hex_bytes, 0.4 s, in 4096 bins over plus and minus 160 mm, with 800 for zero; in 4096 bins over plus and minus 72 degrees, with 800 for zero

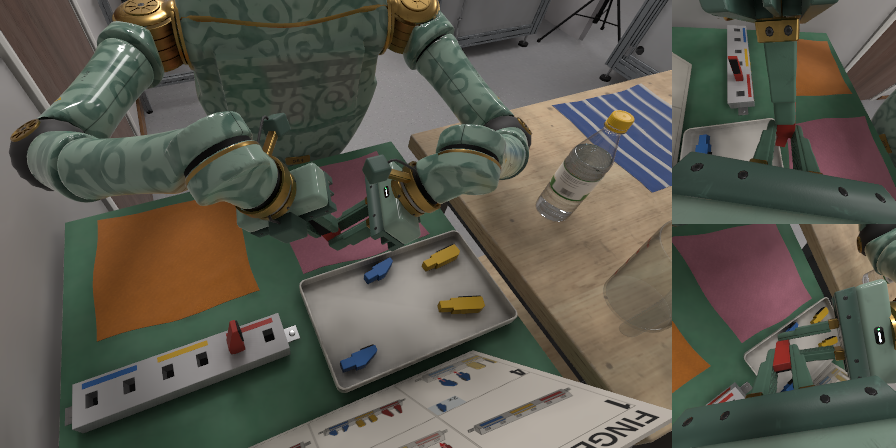R -4 426 320, 46 84 27, 87 -49 2, 17. L 20 454 327, -71 70 -2, -3 1 100, 21. Base. Camera 595, 3 80 61, 100 -4 0

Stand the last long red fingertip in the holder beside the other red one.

800800800800800800FFE8038037F88097FC8099A1800800800
